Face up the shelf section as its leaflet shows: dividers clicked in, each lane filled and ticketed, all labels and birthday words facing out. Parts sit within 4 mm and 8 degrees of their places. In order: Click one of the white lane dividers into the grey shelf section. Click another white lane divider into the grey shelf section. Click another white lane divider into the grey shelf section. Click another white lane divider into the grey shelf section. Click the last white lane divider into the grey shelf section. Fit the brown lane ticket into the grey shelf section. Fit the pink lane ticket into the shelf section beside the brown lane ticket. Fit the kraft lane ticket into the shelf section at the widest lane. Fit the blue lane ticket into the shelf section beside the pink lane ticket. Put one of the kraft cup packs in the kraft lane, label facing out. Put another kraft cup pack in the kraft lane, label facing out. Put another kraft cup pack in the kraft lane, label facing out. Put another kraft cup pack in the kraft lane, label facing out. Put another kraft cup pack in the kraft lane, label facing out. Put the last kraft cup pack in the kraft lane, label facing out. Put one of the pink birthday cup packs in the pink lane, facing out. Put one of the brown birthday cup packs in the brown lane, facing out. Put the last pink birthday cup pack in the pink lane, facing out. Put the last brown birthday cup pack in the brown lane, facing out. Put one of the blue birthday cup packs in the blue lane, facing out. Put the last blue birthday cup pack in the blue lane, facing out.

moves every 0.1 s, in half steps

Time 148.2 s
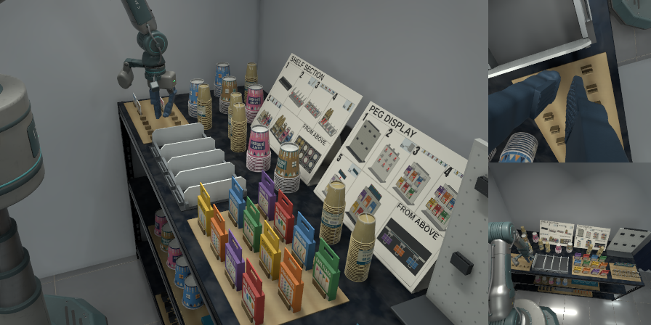C531 R433666604502600506402501518013e395518574

R436498610504466501500
R435498608504466501500
R437496608504464501500
R437496608504464501500
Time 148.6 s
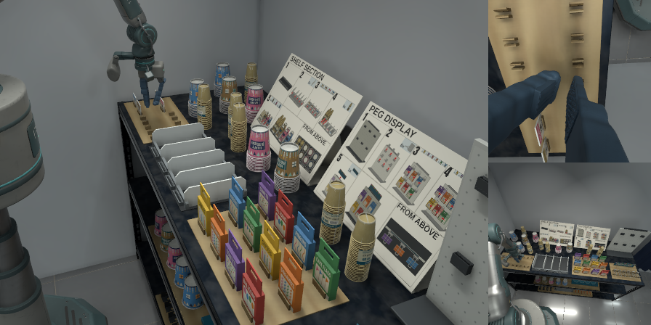C531 R420666627500600507400500493013e385520586

R437498608506464501500
R438504602506466501500
R444516596504470501500
R455526576502476500500
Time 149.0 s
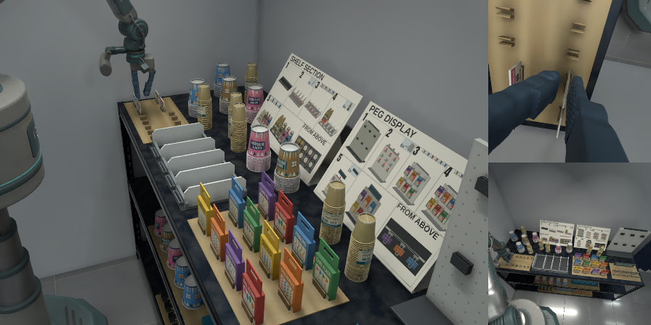C531 R408668649498600509405500469013e377526597

R469530552502484500500
R483522527504490501500
hold
hold
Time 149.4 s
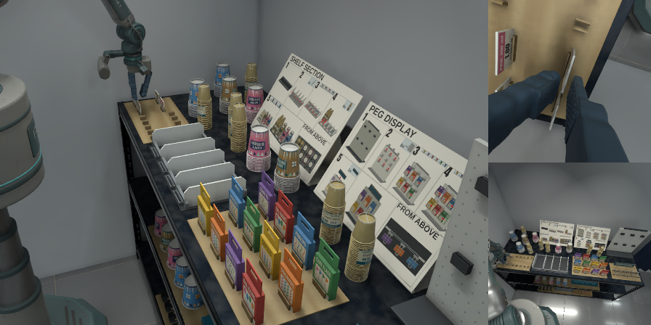C531 R403673656496599509408500461013e375533601

R500496498
hold
R499502498
R499510494
